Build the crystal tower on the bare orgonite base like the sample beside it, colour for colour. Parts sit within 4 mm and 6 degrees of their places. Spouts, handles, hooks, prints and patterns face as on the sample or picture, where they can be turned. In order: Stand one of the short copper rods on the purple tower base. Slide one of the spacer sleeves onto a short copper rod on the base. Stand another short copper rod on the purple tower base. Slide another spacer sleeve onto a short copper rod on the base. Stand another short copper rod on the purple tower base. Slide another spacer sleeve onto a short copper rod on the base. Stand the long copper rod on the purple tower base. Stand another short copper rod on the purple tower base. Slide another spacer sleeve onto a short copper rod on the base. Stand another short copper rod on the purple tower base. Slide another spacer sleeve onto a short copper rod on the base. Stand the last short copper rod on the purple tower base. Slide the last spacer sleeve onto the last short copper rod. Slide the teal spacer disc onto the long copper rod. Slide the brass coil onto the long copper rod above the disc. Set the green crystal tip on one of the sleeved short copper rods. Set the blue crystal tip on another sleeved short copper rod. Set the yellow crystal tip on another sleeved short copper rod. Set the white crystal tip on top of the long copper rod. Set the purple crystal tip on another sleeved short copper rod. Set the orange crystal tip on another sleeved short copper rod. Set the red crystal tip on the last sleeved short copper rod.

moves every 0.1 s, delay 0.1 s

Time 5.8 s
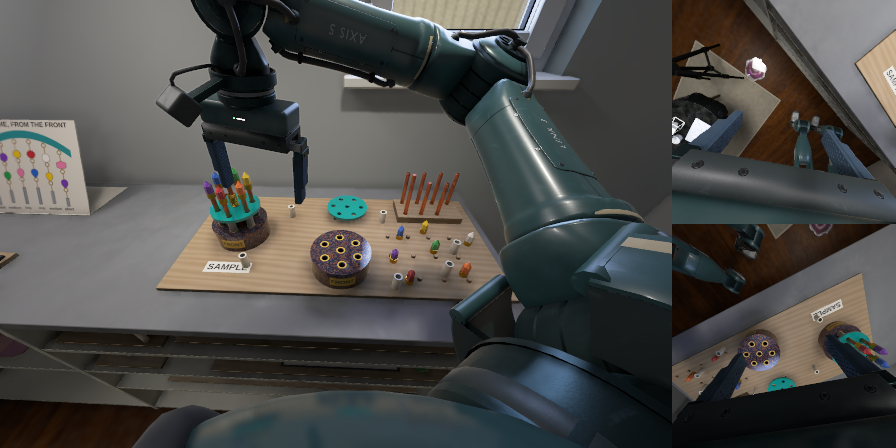C541 R474551328492600506405491531110e549517336 L365552273499600501585500553110e384500200 E468540

R515513514500537506500e519524505
R516513514500539507500e519523503
R517512514500539507500e519524502
R518511515500540508500e520522500
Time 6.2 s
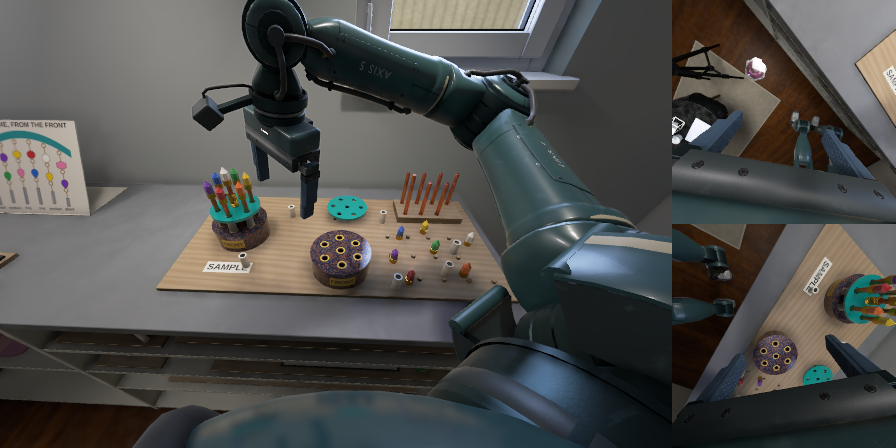C541 R480556334487599511436483575110e557527339 L365552273499600501585500553110e384500200 E468540

R519511515501540509500e521520498
R519511515501540509500e521522498
R520509514500540509500e520521497
R521508513500539510500e520517495
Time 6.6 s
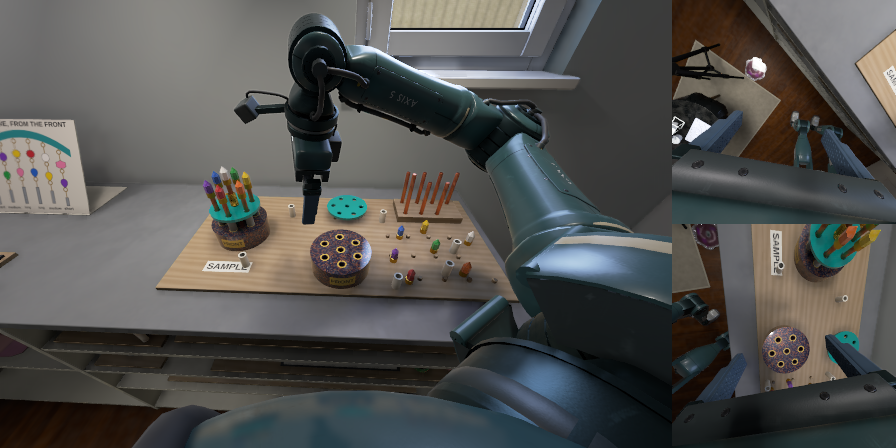C541 R488561340484596521490477597110e566536338 L365552273499600501585500553110e384500200 E468540

R521508513501538510500e521516494 Le500502501
R521506512502537511500e520513493 Le500499501
R521506511502535511500e520511492
R521505510502533511500e517512492
